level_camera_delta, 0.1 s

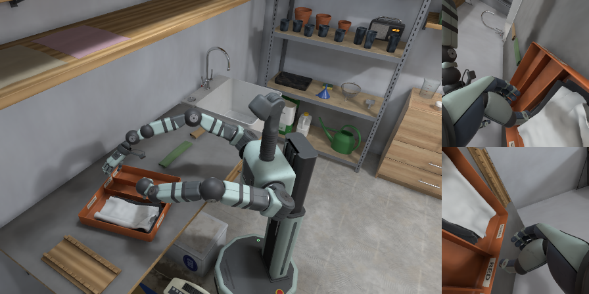R -485 1036 1088, -29 95 7, -60 -13 -79, 39, tips 13 13 104, 18 65 105, 3 65 105, -11 66 103. L -312 1052 971, -32 94 11, -6 9 -99, 35, tips 13 -16 104, 18 -63 105, 3 -63 105, -11 -63 103. Base. Camera 2039, 2 62 78, 100 -3 0

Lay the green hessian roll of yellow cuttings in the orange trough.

R500501501500500500499t500500500i500499500m500500500r500499500 L500500501t500499500i500500500m500501500r500500500 B499500444
